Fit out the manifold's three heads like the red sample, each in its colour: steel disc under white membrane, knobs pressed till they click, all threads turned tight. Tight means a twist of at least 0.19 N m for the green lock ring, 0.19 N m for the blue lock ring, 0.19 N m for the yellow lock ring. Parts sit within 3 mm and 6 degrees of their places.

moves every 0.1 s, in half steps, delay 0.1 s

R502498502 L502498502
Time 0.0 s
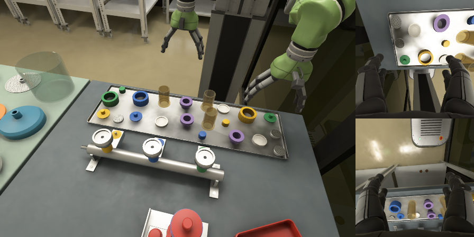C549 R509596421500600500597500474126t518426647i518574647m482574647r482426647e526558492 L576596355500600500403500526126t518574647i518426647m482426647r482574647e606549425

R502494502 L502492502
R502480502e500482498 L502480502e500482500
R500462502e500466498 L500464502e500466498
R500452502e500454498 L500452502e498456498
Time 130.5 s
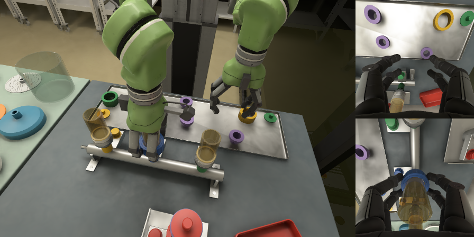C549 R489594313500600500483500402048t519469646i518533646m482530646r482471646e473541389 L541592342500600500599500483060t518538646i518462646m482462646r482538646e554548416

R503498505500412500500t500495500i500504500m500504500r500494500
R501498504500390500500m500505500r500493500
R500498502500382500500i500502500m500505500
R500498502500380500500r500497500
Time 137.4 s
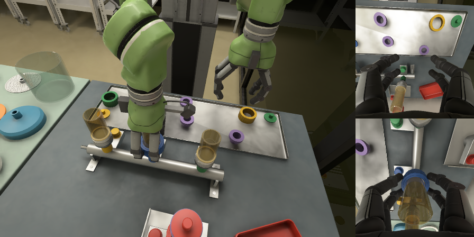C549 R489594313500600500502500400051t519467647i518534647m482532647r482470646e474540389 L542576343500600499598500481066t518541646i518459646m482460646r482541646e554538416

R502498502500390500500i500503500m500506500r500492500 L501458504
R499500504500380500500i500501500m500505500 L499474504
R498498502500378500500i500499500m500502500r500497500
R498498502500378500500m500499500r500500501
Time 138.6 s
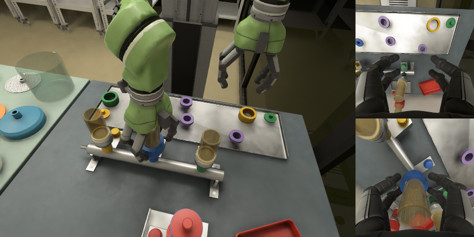C549 R489594313500600500552500585056t519464647i518536647m482536647r482464646e474537389 L542570343500600499598500481066t518541646i518459646m482460646r482541646e554534415

R500498502500380500500
R499498504500380500500
R499498504500378500500
R499498504500378500500
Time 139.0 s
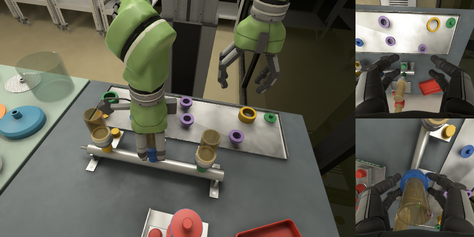C549 R489594314500600501479499598056t519464647i518536647m482536647r482464646e474535389 L542570343500600499598500481066t518541646i518459646m482460646r482541646e554534415

R500498502498378500500
R498500502498380500500
R497498504500382500500
R497496504500400500500
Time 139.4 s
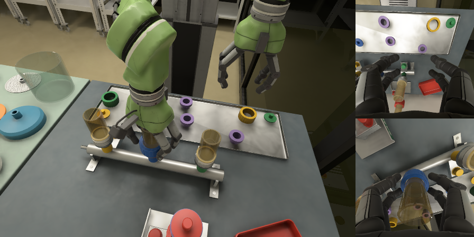C549 R489595313500600500412500547056t519464647i518536647m482536647r482464646e474534389 L542570343500600499598500481066t518541646i518459646m482460646r482541646e554534415

R500498502500424500500
R500500502500458500500
hold
hold
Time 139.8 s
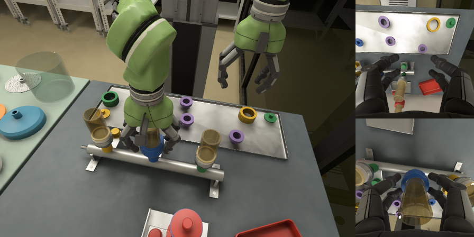C549 R489594313500600500400500502056t519464647i518536647m482536647r482464646e474532389 L542570343500600499598500481066t518541646i518459646m482460646r482541646e554534415

hold
hold
hold
R499498504 L497498504
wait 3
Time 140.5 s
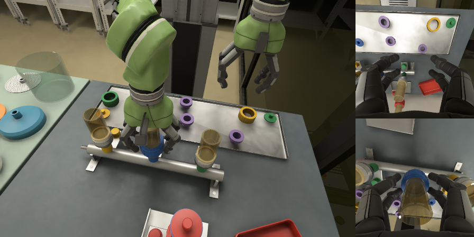C549 R489594313500600500400500503056t519464647i518536647m482536647r482464646e474532389 L542570343500600499598500481066t518541646i518459646m482460646r482541646e554534415

Rt500505500i500495500m500495500r500505500
R499500504500502500500
R499500504500508500500t500505500i500495500m500495500r500505500
R500500502500516500500t500506500i500499500m500495500r500505500
R500500502500538500500m500495500r500505500
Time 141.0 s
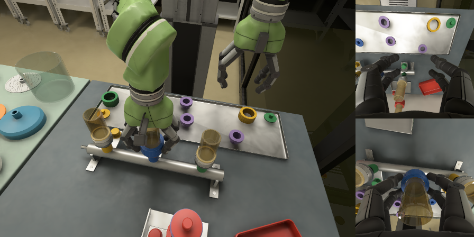C549 R489595313499600500400500506048t519469647i518533647m482532647r482469647e474532390 L542570343500600499598500481066t518541646i518459646m482460646r482541646e554534415

R499500504500562500500t500500499m500498500r500505500
R497500504500588500500t500503499i500495499m500496499r500503499
R497500504500604500500t500508498i500488498m500489497r500509498
R497498504498614500500t500514497i500483496m500483495r500514496
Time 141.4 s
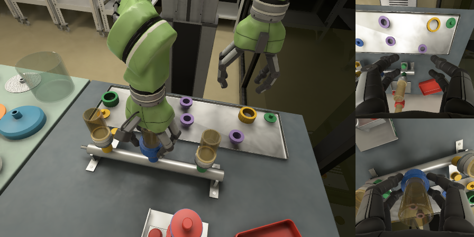C549 R489595313500600500415499553047t519469647i518532646m482530647r482471647e474533389 L542570343500600499598500481066t518541646i518459646m482460646r482541646e554534415

R497498504498616500500t500515497i500483496m500483496r500516496
R497498504500616500500t500514496
R497498504500616500500m500485496
R497498504500616500500
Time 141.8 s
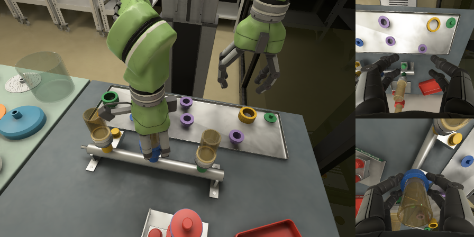C549 R490595313500600500492500600044t519470647i518531646m482528646r482472646e474536389 L542570343500600500598500481066t518541646i518459646m482460646r482541646e554534415

R497496505500616500500
R497496505500616500500
R497498505500616500500
R496496507500616498500
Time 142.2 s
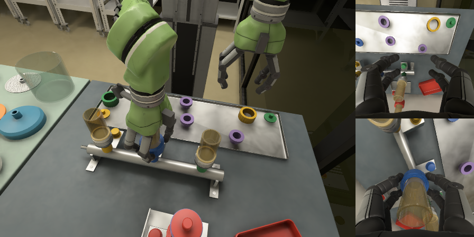C549 R489595313499600500561500579044t519470647i518530646m482528646r482472646e474537389 L542571343500600500598500481066t518541646i518459646m482460646r482541646e554534415

R498496508500616498500
R498496508500616500500
R498496508500616500500
R500496508500616498500
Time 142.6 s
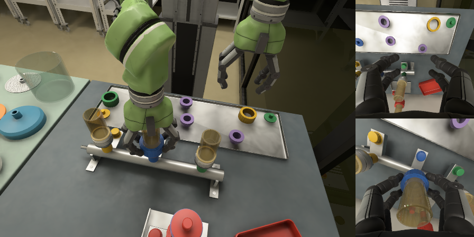C549 R489595313500600500600500498044t519470646i518531646m482528646r482472646e474539389 L542571343500600500598500481066t518541646i518459646m482460646r482541646e554534416

R500496508500616498500
R500496508500610500500
R502496509500598500500
R503496507500570500500
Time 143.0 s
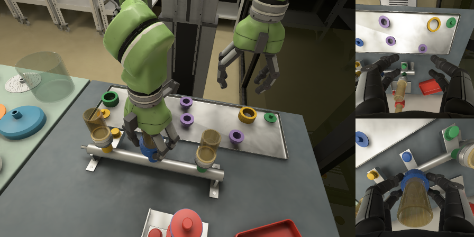C549 R489595313500600500575500434044t519471646i518531646m482529646r482473646e473540389 L542570343500600500598500481066t518541646i518459646m482460646r482541646e554534416

R503496507500546498500
R503496507500534498500
R503496507500532498500
R505496507500530500500
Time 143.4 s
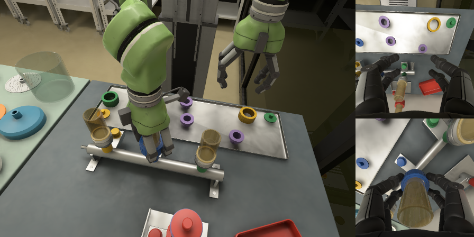C549 R488595313500600500546500411044t519471646i518531646m482529646r482473646e473540389 L542570343500600500598500481066t518541646i518459646m482460646r482541646e554534416

R505496505500530500500
R505496505500530500500
R503496505500532498500 L501498504
R503496505500532498500
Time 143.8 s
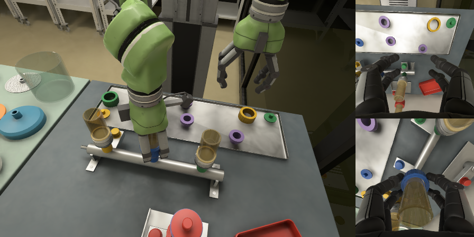C549 R489595313500600500528500404044t519471646i518531646m482529646r482473646e473540389 L542570343500600499598500481066t518541646i518459646m482460646r482541646e554534416

R505496505500532500500
R505496505500532500500
R505496505500530500500
R504496503500524498500
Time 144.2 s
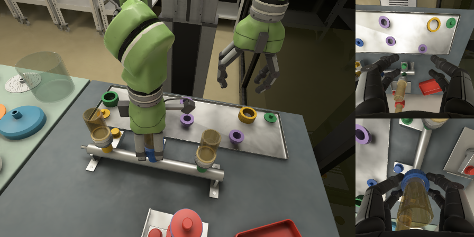C549 R488595313500600500506500400044t519471646i518531646m482529646r482474646e473541389 L542570343500600499598500481066t518541646i518459646m482460646r482541646e554534416

R502498502500498500500
hold
hold
hold
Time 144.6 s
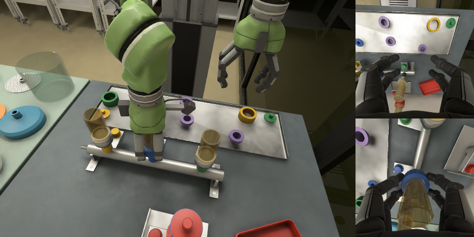C549 R489595313499600500505500400044t519471646i518531646m482529646r482473646e473540389 L542570343500600499598500481066t518541646i518459646m482460646r482541646e554534416

hold
L500506502500490500500
L500516502500476500500
L500524502500454500500
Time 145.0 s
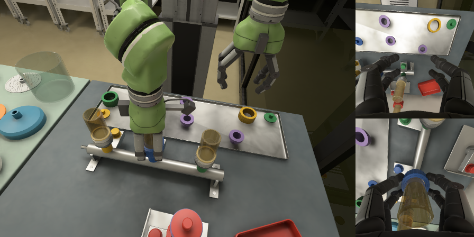C549 R489595313500600500505500400044t519471646i518531646m482529646r482473646e473540389 L542572343500600500599500486066t518541646i518459646m482460646r482541646e554534415

L500530502500434500500
L502536502500420500500e500532502
L502538502498412500500e501522506
R499498504e501498496 L501542504498410500500e501520506
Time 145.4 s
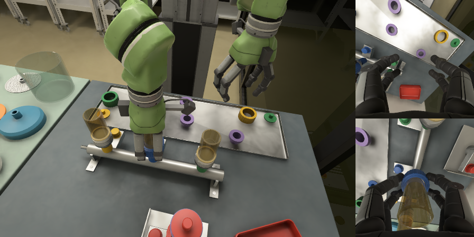C549 R489595313500600500505500400044t519471646i518531646m482529646r482473646e473541389 L542579343501600500591500542066t518541646i518459646m482460646r482541646e554542416

L501544504500410500500e501518506
Re500494498 L512544513500410500500e504526511
Re500494498 L526546524500412500500e507538524
L549544541498422500500
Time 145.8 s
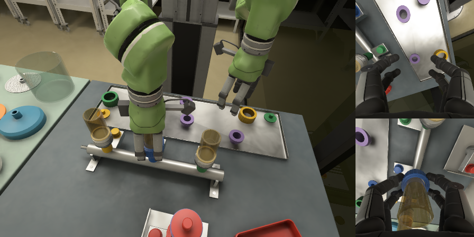C549 R489595313500600500505500400044t519471646i518531646m482529646r482473646e473541389 L544588344501600500554499584066t518541646i518459646m482460646r482541646e555545417

L568544557498436500500
Rt499512497i501483496m501484496r501514495 L578540565500460500500
L578538565500482500500
L566532556
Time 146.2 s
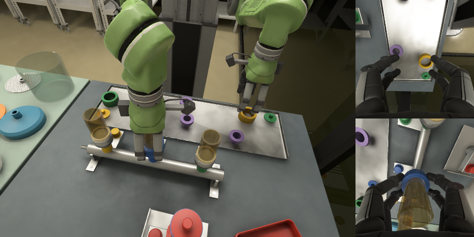C549 R489595313500600500505500400044t519471646i518531646m482529646r482473646e473540389 L558597356500600500518500598066t518541646i518459646m482460646r482541646e557553429

L550528545
L531520527
L514514513
L503506505
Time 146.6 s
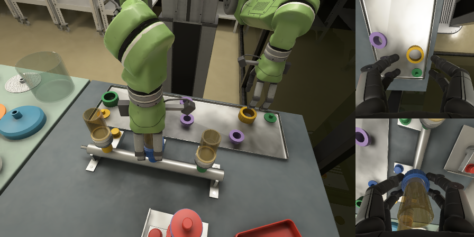C549 R489595313500600500505500400044t519471646i518531646m482529646r482473646e473540389 L567602363500600500517500599066t518541646i518459646m482460646r482541646e557555438

hold
Ri501483496m501484496r501514496 L500498502
hold
Rt499509498i501487497m501488497r501511497 L499504504t500497500i500503500m500503500r500497500
Rt500503499i500495499m500496499r500504499 L500528502t500495500i500505500m500505500r500495500
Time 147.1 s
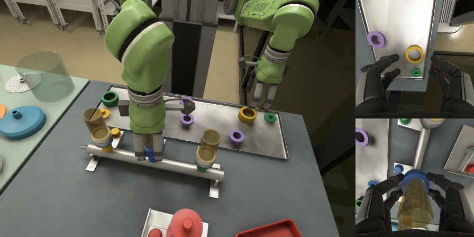C549 R489595313500600500505500400044t519471646i518531646m482529646r482473646e473540389 L568603363500600500517500599065t518540646i518459646m482460646r482541646e557556439

R500498502500502500500t500499500i500501500m500501500r500499500 L500554502
R500496502t500499500i500501500m500501500 L500572502t500495500i500505500m500505500r500495500
Rt500498500i500502500m500502500r500498500 L500574502t500495500i500505500m500505500r500495500
Rt500498500i500502500m500502500r500498500 L500556502i500505500m500505500r500495500
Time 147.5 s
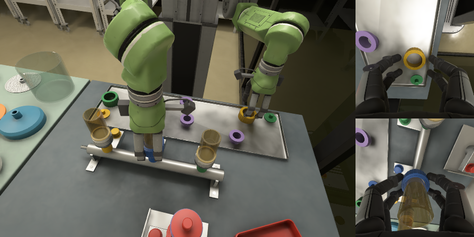C549 R489595313500600500504500400048t519469646i518533646m482531646r482471646e473540389 L568615363501600501517499599055t518535646i518464646m482465646r482536646e557559439

R500494502t500494500i500505500m500506500r500493500 L500532502t500496500i500505500m500505500r500495500
R499484504t500494500i500506500m500507500r500490500 L499514504t500496500i500505500m500505500r500495500
R499470504i500503500m500505500r500493500 Lt500496500i500505500m500505500r500495500
R499454504 Lt500501500i500499500m500499500r500495500
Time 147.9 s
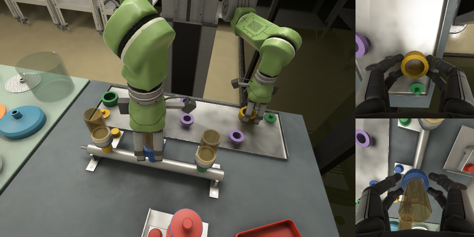C549 R489593313500600500504500400058t519464646i518538646m482537646r482464646e473540389 L568621363501600500517500599046t518531646i518469646m482469647r482531646e557562440

R499442504 Lt500497499i500506499m500506499r500495499
R498434502 Lt500492498i500512497m500513497r500489497
R498430502 L498498500t500488497i500519495m500519495r500483495
R500432502 L498488500i500517496m500517496
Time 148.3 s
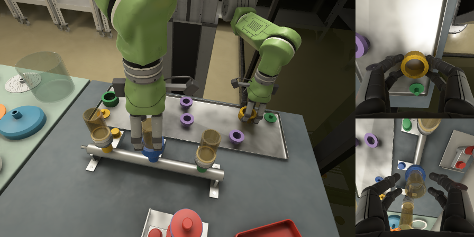C549 R489581313500600500504500400060t519463646i518538646m482538646r482462646e474537388 L568622364500600500517500599044t518530646i518470646m482471646r482529646e557562440

R497440504e504480493 L498474502e501486496
R490450510500498500500e497480495 L486462497e500490498
R479462520500494500500 L469454492500502500500
R460476537502486500500 L439448479500506500500
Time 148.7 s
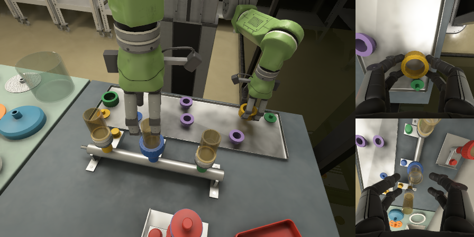C549 R488569314500600499505499400060t519463646i518538646m482538646r482462646e474532386 L566616363500600500517500598043t519529646i518471646m482471646r482529646e557560440

R443488550502480500500 L415444468500508500500
R431498559500476500500 L396438460500510500500
R426506562500472500500 L386436458500512500500
R424514564502472500500 L384434458500512500500
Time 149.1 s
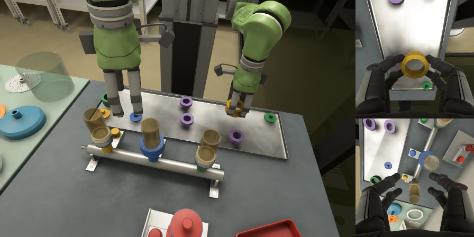C549 R474568326500600499523499403060t519463646i518538646m482538646r482462646e466534398 L545603354501600500525500597043t519529646i518471646m482471646r482529646e557557429

R423520566502472500500 L384432458500510502500
R425526566502472500500 L386432458500510502500
R426530564502472502500 L386434458500512502500
R426534564502474502500 L386436456500512502500
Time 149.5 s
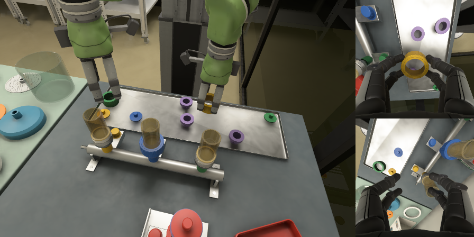C549 R460572337500600499539499408060t519463646i518538646m482538646r482462646e461537408 L524591346502600500531499595043t519529646i518471646m482472646r482529646e551552417

R426538564502474500500 L386436456500512502500
R426542564502472500500 L386440456500510502500
R426542564502472500500 L388446457500510502500
R427540565502472502500 L388452457500512502500
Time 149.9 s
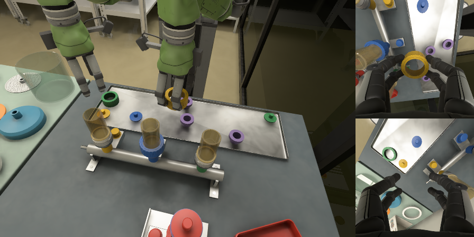C549 R445580350501600499557499418060t519463646i518538646m482538646r482462646e456543421 L500578337501600501539499592043t519529646i518471646m482472646r482529646e538542401

R428538563502474502500 L388458459498512502500
R433536560502476500500 L388468457498512502500
R440532555500478500500 L390476457498510502500
R457528542500482502500 L396484458499510504500
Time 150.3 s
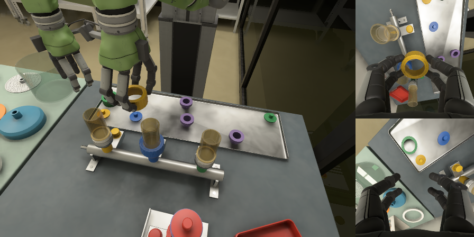C549 R429588362501600500571499429060t519463646i518538646m482538646r482462646e454547431 L476571327502600501546498589043t519529646i518471646m482472646r482529646e522532387

R474522527502488502500 L408490463499510504500
R489510512 L432496472497508504500
R499502504 L461500482
L486506491
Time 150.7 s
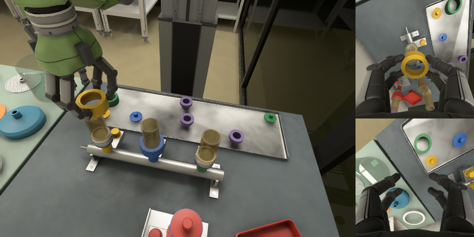C549 R424592367500600500576500435060t519463646i518538646m482538646r482462646e453550436 L458569321502600501552498586043t519529646i518471646m482472646r482529646e508520378

L500508498
hold
hold
L504500501
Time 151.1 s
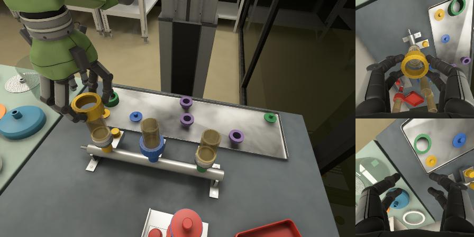C549 R424592367500600500576500435060t519463646i518538646m482538646r482462646e453550436 L457570320501600500552500586043t519529646i518471646m482472646r482529646e507519377

hold
hold
hold
L506498501
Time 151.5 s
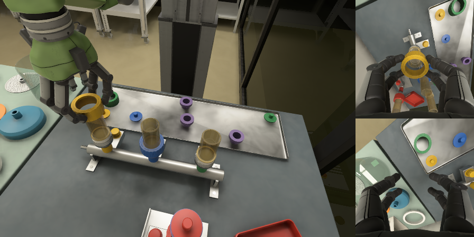C549 R424592367500600500576500435060t519463646i518538646m482538646r482462646e453550436 L456570320501600500552500586043t519529646i518471646m482472646r482529646e507519377

R506496501 L510498502
hold
hold
R504500503
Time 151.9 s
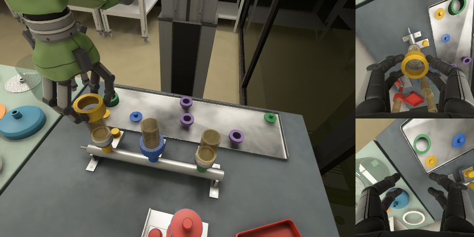C549 R424591367500600500576500435060t519463646i518538646m482538646r482462646e453549436 L457571320501600500552500586043t519529646i518471646m482472646r482529646e508519377

hold
L502500502
L502510502
L502522502
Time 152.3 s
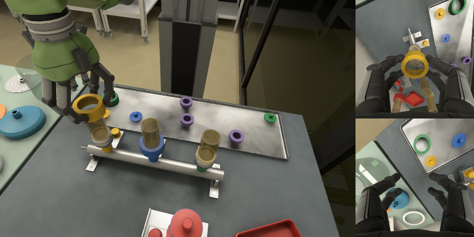C549 R425592367500600500576500435060t519463646i518538646m482538646r482462646e453550436 L457571319501600500552500586043t519529646i518471646m482472646r482529646e507519377

L504536503
L504546501
L504556501
L504560503
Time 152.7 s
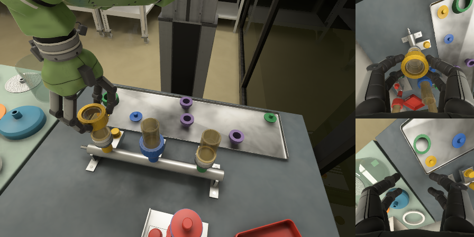C549 R425592367500600500576500435060t519463646i518538646m482538646r482462646e453550436 L457579319501600500552500586043t519529646i518471646m482472646r482529646e508521378

L504556503
L504546503
L504532503
L503522505500502500500
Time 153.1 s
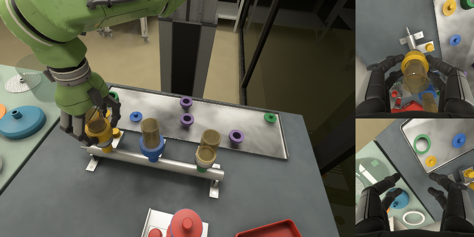C549 R425592367500600500576500435060t519463646i518538646m482538646r482462646e453550436 L457591319501600500552499586043t519529646i518471646m482472646r482529646e508524378

L504510503500510500500
L504504503500522502500
L504502503500544502500
L504502503500568500500
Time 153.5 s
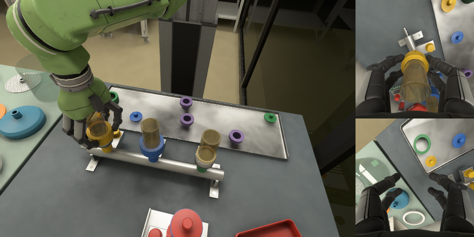C549 R425592367500600500576500435060t519463646i518538646m482538646r482462646e453550436 L457593319500600500561500579043t519529646i518471646m482472646r482529646e508524378

R502498500 L504502503500594500500
L504502503500612500500
L504500503500620500500
L505502503500620500500
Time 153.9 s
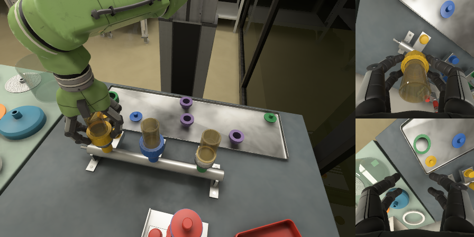C549 R425592367500600500576500435060t519463646i518538646m482538646r482462646e453550436 L457593319500600500599500512043t519529646i518471646m482472646r482529646e508524378

L505500503498620500500
L505500503498620500500
L505500503500620498500
L506500501500618498500
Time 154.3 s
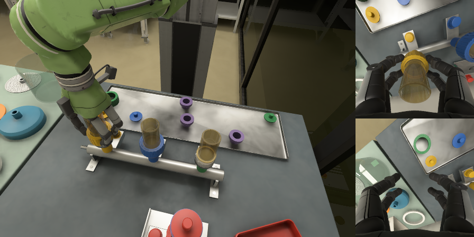C549 R424592367500600500576500435060t519463646i518538646m482538646r482462646e453550436 L457593319499600499581500441043t519529646i518471646m482472646r482529646e508524378

L504500501500618500500
L506500501500620500500
L506500501500620500500
L504500501500618500500
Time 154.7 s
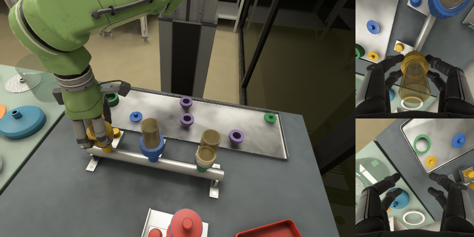C549 R425592367500600500576500435060t519463646i518538646m482538646r482462646e453550436 L457593319500600500508500400042t519529646i518471646m482472646r482529646e508521377

L506500501500618500500e499480496
L506500501500620502500
L504500501500620502500i501516496m501516496r501485497e498496498
L504500501498620500500i501516496m501516496r501484496
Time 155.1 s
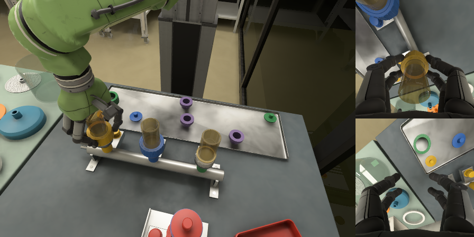C549 R424592367500600500576500435060t519463646i518538646m482538646r482462646e453549436 L457593319499600501430500429042t519529646i518471646m482471646r482529646e507518377

L504500501498618500500e498500498
L504500501500618500500
L504500501500618500500e501494496
L504498501500620500500e502498498
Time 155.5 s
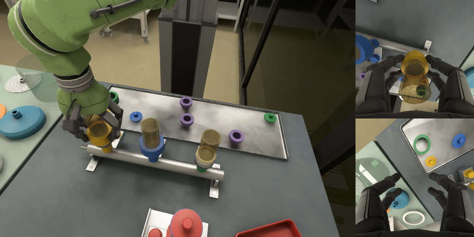C549 R425592367500600500576500435060t519463646i518538646m482538646r482462646e453550436 L457593319500600501400500506042t519529646i518471646m482472646r482529646e507517377

L504498501500620500500i501516496m501516496r501484496
Re498498498 L504498501500614500500i501516496m501515496r501484496e498502498
L504498501500596502500i501516496m501515496r501484496
L504498501500572502500i501516496m501515496r501484496
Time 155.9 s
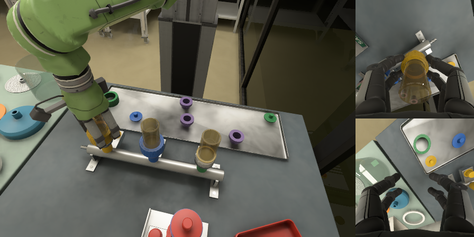C549 R425592367500600500576500435060t519463646i518538646m482538646r482462646e453550436 L457593319501600500437500577042t519529646i518471646m482472646r482529646e507517377

L504498501500538500500i501516496m501515496r501484496
Li501516496m501515496r501484496
L504498503500502500500i501515496m501515496r501484496
Li501515496m501515496r501484496
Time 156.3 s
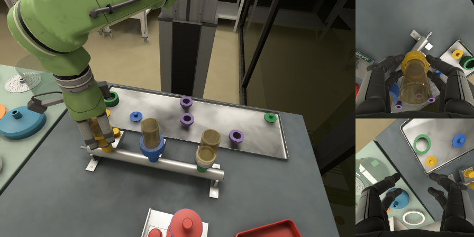C549 R425592367500600500576500435060t519463646i518538646m482538646r482462646e453549436 L457593319501600500457500590042t519529646i518471646m482472646r482529646e507517377

Li501516496m501515496r501484496
Lt499492498i501511497m501511497r501489497
L504498501500498500500t500498500i500503500m500503500r500497500
L504498501500496500500t500501500i500499500m500499500r500501500
L504498503500494500500t500501500i500498500m500499500r500501500
